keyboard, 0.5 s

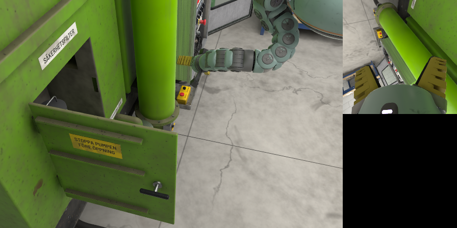R 96 770 1069, -32 63 71, -91 -42 -4, 87. Camera 2133, 1 70 71, 100 -1 0

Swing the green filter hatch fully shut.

> a25 r8 s32 k3 e5 j3
